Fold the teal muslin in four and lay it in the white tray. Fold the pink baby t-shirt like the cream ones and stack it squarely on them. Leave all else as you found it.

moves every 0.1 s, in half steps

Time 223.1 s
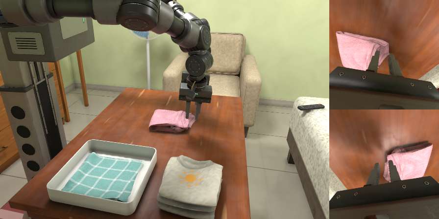C526 R528611459494599513401493510024e487513419 L532612492491599489599508489024e504520545

R496482493 L499480507
R497486495499500498500 L498486505
R498490496 L500490504
L499494503
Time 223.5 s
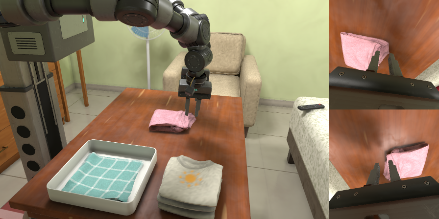C526 R528607458495599513401494510024e486510416 L532608493491599489599508489024e505517548

hold
L500502500
hold
R498502501
R492500506 L498500505
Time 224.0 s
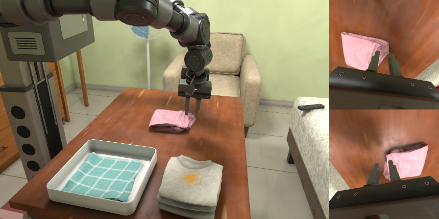C526 R527607458495599513401494510024e486510416 L532607494491599489599508489024e505517548

R484500513498500496504 L495498512499500498500
R472500519497502495500 L494498519498502496500
R463498524495502496503e497478495 L490496524
R458498527494502494500 L490494528501502497500e505480536
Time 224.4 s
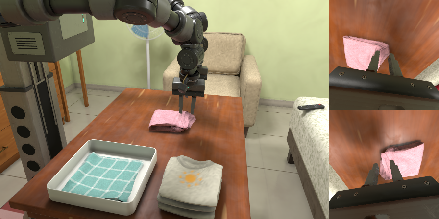C526 R522607461498599511401497511030e486508415 L530607497492599489599506488024e506516554

R453500532494500494500 L488494529500502496500e504478541
R452498532494502494500 L487494532500502496500
R452498532494502494505 L486496533498502496500
R454498533494502494500 L486494533498502496500
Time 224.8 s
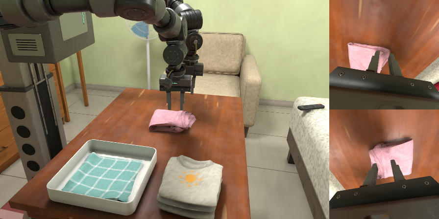C526 R512606468503600507401502512035e486506416 L528605503495599489599503487024e507513563

R452504532494500494500 L485496535498502496500
R452506532494500494500 L481496537
R453506532494502494504 L479498541499502498500
R457510530494502494500 L473498544499502498500
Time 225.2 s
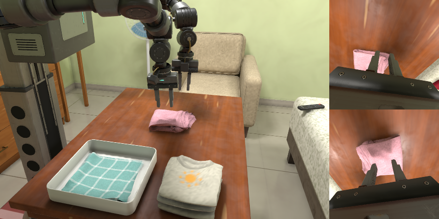C526 R504606474507600503401507512039e487507421 L524604510497599488599501486024e507513573

R460514528495500496500e505494540 L468500546499502498500
R465520523495500496500e505500536 L464504548
R474524519e504508529 L464506546
R478536514497500499500 L462508543498500501500
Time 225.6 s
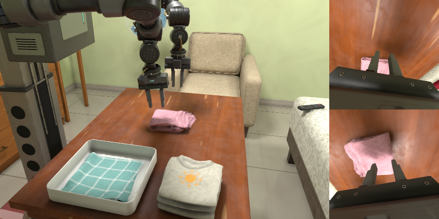C526 R495610480511599500401511513039e489509429 L517604521499599487599499485024e505512585

R485544510497500499500 L463508538
R492548506 L470508529
R497548504 L477508521
R500542500 L481508512
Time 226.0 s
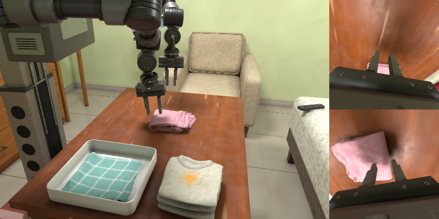C526 R493619481512599498402512513039e489516432 L510605528498599486599499485024e504513593

R499532498 L488506507
R500518500 L493504504
hold
R500502500
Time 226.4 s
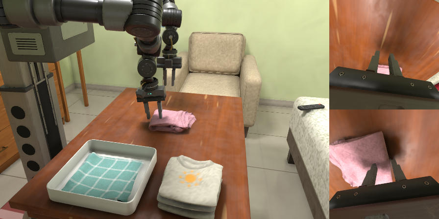C526 R493623481512599499402512513039e489520433 L508605529498599486599500485024e503514594

hold
hold
hold
R500504500
R500506500
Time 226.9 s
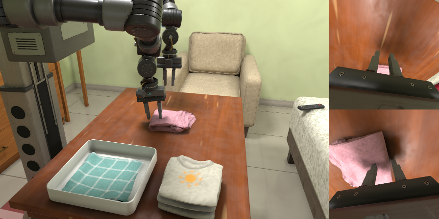C526 R493623481512599499402512513039e489520433 L508605529498599486599500485024e503514594

R500506500
R502506499
R502508499
R500508500
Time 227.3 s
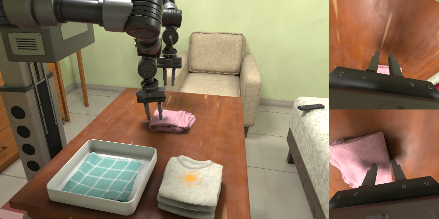C526 R493624481512599499401512513039e489521433 L508605529498599486599500485024e503514594

R500508500
R500508500
hold
R500506500
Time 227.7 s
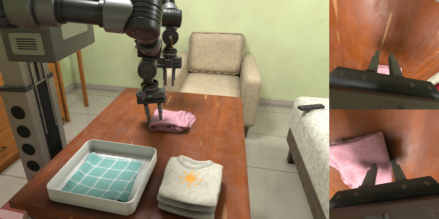C526 R493625481512599499401512513039e489522433 L508605529498599486599500485024e503514594

hold
hold
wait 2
R502504499498500496500
R502508499498500492500
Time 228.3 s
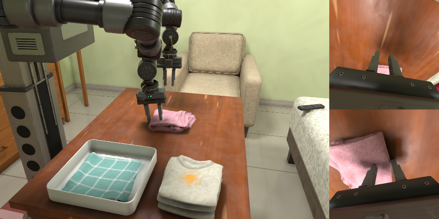C526 R493626481512599498402513513039e489522433 L508605529498599486599500485024e503514594

R500510500498500488500
R500510500498500488500
R501508502498500492500
hold
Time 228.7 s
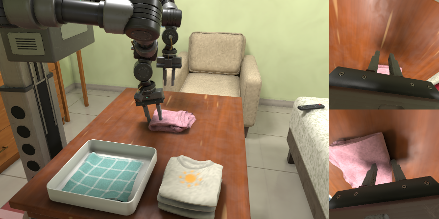C526 R493626481520598497403520513039e489523435 L508605529498599486599500485024e503514594

R503510501499500498497
R503510501500500496500
R504508500499500494490
R511508499500500491500
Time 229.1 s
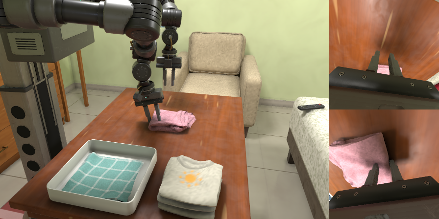C526 R493626481522598496403522512029e489523436 L508605529498599486599500485024e503514594

R511506499500500491496
R512506498500502491500
R509504500499500494495
R511506499
